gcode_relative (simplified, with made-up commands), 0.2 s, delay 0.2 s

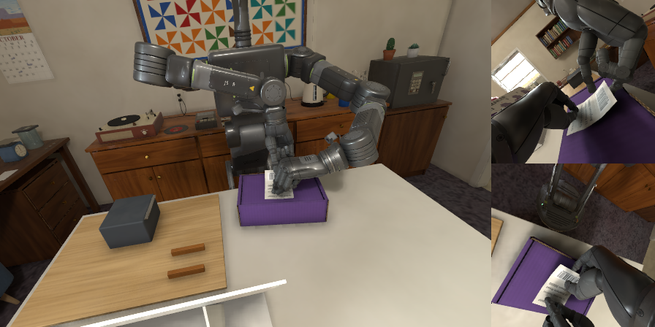R 421 0 105, 62 -11 -77, -72 30 -63, 7, tips 15 32 124, 15 65 125, 7 43 72, -10 41 66, -21 40 58. L 498 -16 85, -7 -50 -86, 12 85 -51, 0, tips 13 -50 121, 18 -57 127, 7 -45 63, -10 -43 57, -22 -42 52. Base. Camera 976 -146 458, -87 9 -49, 16 98 -10

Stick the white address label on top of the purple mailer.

T1 G91 G1 X1.6 Y0.2 Z-0.9 A0.8 B5.3 C0.0 S5.1
T1 M100 (index) 0.2 -1.0 0.4
T2 M100 (middle) 0.0 0.4 -1.3
T2 M100 (ring) 0.2 -1.7 -2.6
T2 M100 (little) -1.0 -0.1 -2.0
